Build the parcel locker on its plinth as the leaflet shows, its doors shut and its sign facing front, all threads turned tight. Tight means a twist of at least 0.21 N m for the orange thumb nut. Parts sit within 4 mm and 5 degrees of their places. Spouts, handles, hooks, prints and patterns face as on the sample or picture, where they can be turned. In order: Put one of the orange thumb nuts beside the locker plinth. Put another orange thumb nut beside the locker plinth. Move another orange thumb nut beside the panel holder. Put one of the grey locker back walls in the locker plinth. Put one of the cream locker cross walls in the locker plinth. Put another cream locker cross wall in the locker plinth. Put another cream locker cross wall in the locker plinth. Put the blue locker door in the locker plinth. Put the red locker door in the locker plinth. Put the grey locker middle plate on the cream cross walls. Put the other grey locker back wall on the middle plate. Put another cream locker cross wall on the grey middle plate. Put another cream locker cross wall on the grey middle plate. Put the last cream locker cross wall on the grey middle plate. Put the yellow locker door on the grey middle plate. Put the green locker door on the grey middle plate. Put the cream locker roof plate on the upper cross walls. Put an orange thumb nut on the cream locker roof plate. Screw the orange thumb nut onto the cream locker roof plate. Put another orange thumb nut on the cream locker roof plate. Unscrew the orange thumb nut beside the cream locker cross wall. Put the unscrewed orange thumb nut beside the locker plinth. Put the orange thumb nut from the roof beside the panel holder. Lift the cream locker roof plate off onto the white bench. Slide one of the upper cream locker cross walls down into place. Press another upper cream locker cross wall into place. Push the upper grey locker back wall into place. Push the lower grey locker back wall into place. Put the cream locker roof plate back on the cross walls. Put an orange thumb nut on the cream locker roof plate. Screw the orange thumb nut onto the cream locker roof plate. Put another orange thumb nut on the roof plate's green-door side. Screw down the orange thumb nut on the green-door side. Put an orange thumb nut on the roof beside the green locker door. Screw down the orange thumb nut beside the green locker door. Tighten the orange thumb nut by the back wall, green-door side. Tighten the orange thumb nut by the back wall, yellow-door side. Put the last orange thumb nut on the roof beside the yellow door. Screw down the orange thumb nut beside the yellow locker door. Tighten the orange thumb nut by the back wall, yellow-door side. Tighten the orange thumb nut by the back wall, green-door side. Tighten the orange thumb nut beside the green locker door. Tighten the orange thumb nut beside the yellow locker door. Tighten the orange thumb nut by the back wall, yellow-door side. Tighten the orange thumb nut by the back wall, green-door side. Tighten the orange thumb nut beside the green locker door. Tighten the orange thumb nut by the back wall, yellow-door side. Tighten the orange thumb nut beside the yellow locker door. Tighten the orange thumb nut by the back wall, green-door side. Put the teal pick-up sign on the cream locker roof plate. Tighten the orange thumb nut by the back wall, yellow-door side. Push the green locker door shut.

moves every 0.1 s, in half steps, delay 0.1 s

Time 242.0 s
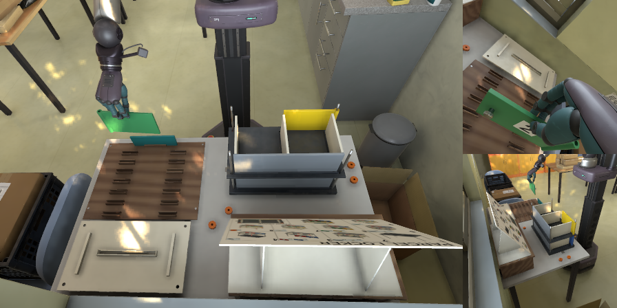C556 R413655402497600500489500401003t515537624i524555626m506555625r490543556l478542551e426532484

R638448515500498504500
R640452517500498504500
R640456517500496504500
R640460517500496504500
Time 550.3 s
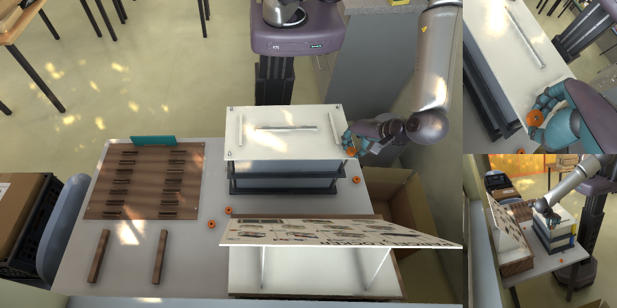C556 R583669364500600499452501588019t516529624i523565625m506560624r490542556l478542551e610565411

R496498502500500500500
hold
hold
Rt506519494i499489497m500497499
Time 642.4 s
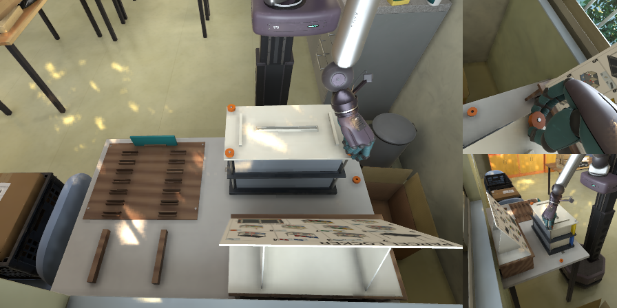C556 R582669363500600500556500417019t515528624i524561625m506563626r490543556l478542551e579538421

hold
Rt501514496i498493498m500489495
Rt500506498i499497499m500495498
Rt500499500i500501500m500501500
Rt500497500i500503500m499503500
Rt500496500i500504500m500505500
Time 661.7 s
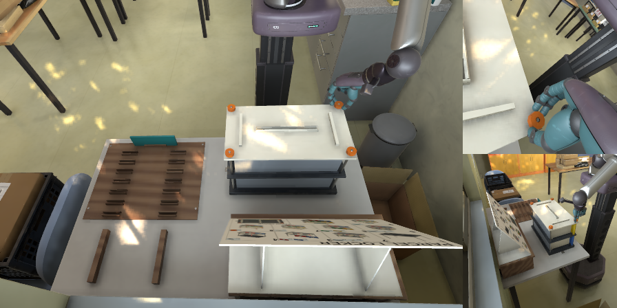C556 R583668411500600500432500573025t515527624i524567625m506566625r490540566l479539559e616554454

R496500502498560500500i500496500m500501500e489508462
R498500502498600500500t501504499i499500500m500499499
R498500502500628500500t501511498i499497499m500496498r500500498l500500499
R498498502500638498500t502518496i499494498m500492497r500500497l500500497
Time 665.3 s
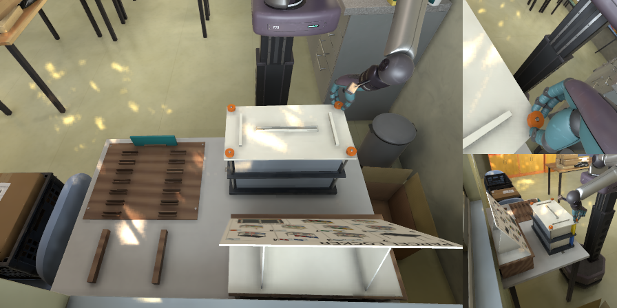C556 R583668411500600500461500592019t513529624i524563625m506563625r490543556l478542551e623572458

hold
R494500502500498500500t504515496i498493498m500494498
R494500502500496500500t502506498i499497499m500498499
R494500502500492500500t500499500i500501500m500501500
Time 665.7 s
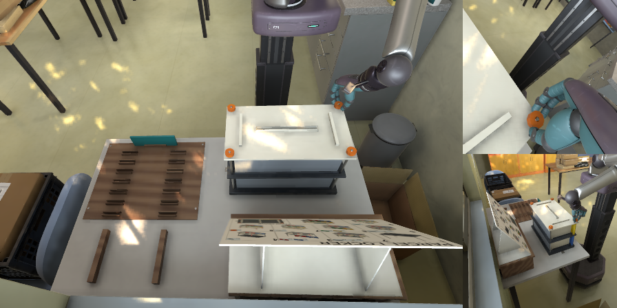C556 R583668411500600500462500592020t513528624i524564625m506562625r490543556l478542551e623572458

R494498500500482500500t500497500i501503500m500503500e506510514
R496498500500446500500t500496500i501505500m500505500
R496498502500404500500t501496500i500505500m500506500r500498504l500499503
R500500504500374500500t502497500m500505500e522504620
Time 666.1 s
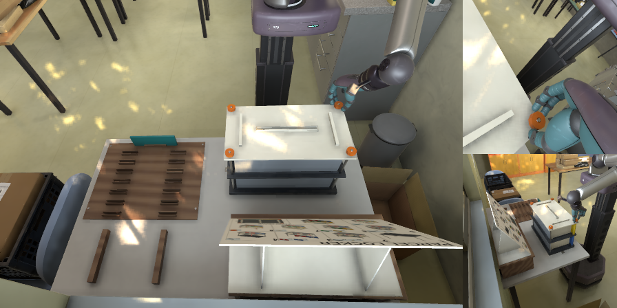C556 R583668411501600500447500585028t513524624i525567625m506567625r490543556l478542551e624573460

R500498504500362502500t502499500r500498507l501498506
R500498502498358502500m501501500r500500504l501499503
R498498500498356502500r500500504e495482636
R498498502500356500500l500500502
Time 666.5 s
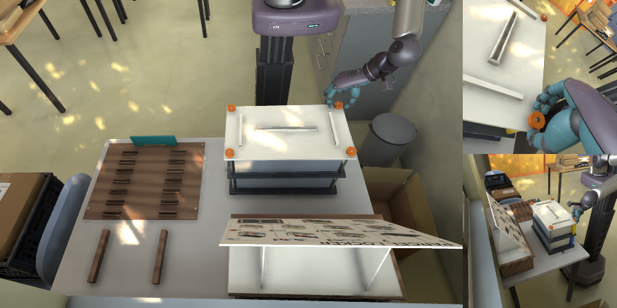C556 R583668411501600500401501512033t515523624i524570625m506570625r490541563l479540556e626571485

R498498502500356502500r499500502
R498498502500360502500r500500502
R498498502498364502500l500500502
R496498502498370500500r500499501
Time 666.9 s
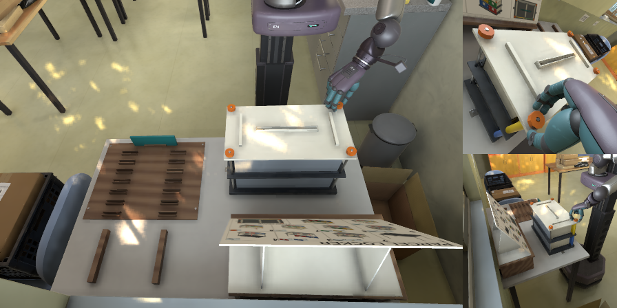C556 R583668411500600501423501436033t515523624i524570625m507570625r490541565l478540558e622560495

R494498500498374500500r500499501
R496496498498372500500e424376307
R502496496498366500500
R508496500500360498500
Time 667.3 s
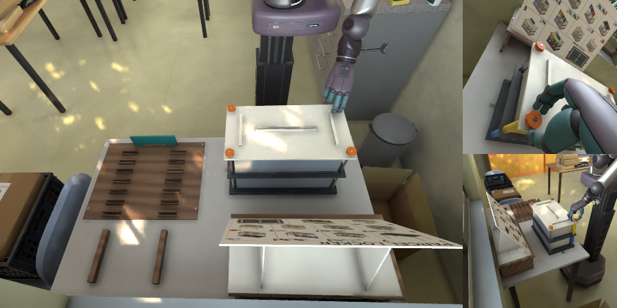C556 R581668410498600500487500401033t515523624i524570625m507570625r490540566l478540559e611539467

R510498506502358496500e433492337
R506498508502356494500t500501500e439510355
R502500510502356494500e446520377
R498500508502358496500e452524399
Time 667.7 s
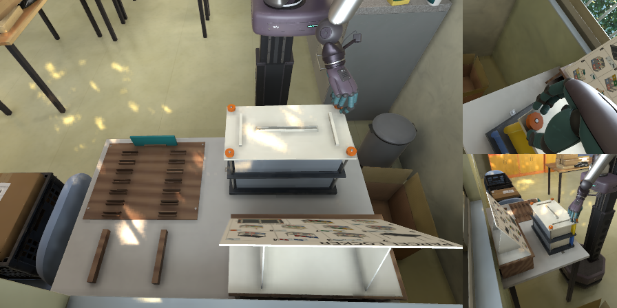C556 R583668410498600499556500417032t515523624i524570625m507570625r490540566l478540559e603537448

R496500506502358498500e465526423
R494498504502358500500
R492498504502356500500e495534462
R492498502502356500500e510536478
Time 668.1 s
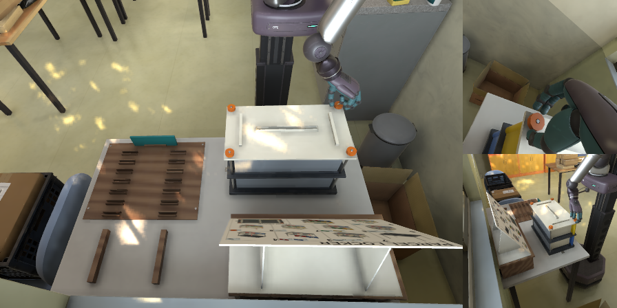C556 R584668411500600499600500495032t515523624i524570625m507570625r490540566l478540559e597543432

R492500502502356500500e522540490
R494500502502358502500e530538503
R494500502500358502500
R494500500500358502500
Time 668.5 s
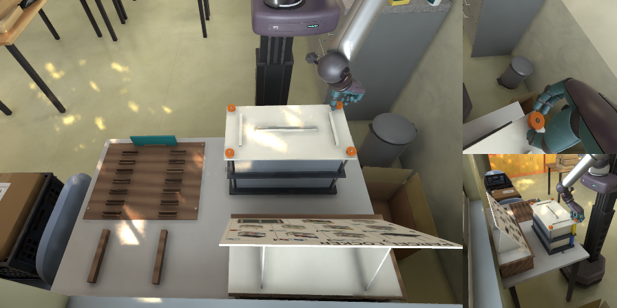C556 R583668411500600500571500570032t515523624i524570625m507570625r490540566l478540559e601549432

R496498500500358500500e547532541
R496498500502358502500
R498498502500360502500
R498498502500360502500
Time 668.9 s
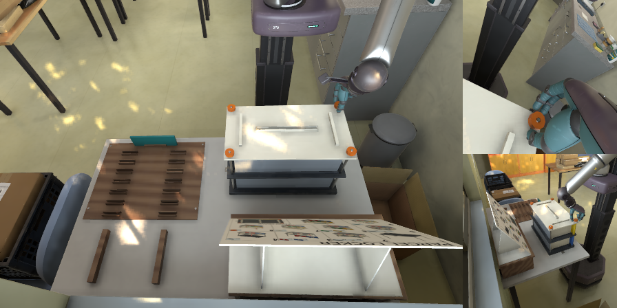C556 R583668411500600500496500600032t515523624i524570625m507570625r490540566l478540559e609553440

R498500502500360500500
R498500500500382500500
R500498500500426500500
hold
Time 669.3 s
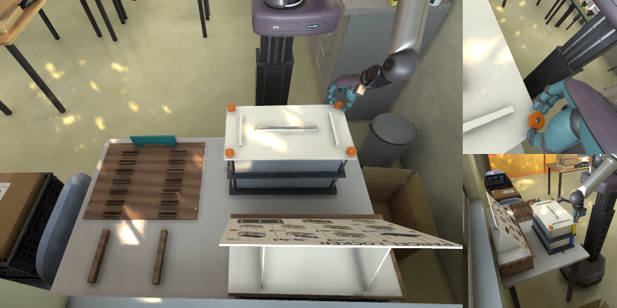C556 R583668411500600500433500574032t515523624i524570625m507570625r490540566l478540559e615553452

R498498502
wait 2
R498500502
hold
Rt500505500i500496500m500496500
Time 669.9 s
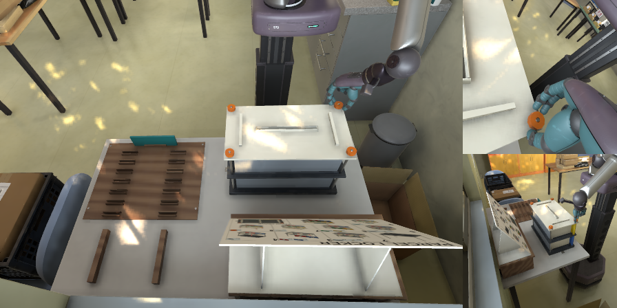C556 R583668411500600500430500572032t515523624i524570625m507570625r490540566l478540559e615553453

R498498502500504500500
R498498502500508500500m500496500
R498498502500512500500t500499500i500496500m500496500
R496500502500536500500i500496500m500496500
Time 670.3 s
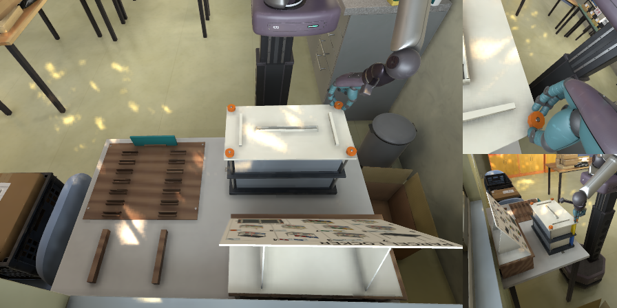C556 R583668411500600500433500574024t515527624i524566625m507566625r490540566l478540559e615553452

R498500502500576500500i500496500m500501500
R498500502500614500500t501505499i499499499m500499499
R498498500500634500500t501513497i499497499m499496498r500500497l501500498
R498498502500640500500t502520495i498494498m499492497
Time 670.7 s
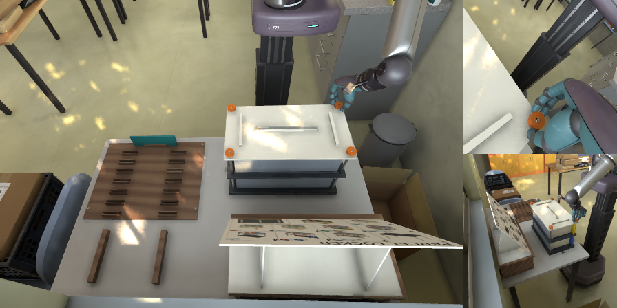C556 R583668411499600500481500598022t515528624i524563625m507565625r490540566l478540559e610553442

R498498502500640498500i499493498r500500497l501501497e455486439
R500498504500640498500i499492498m500491497r500500497
R500498502500640498500m500491497r500500497l500500498
R500498502500642498500r500500497l500500498
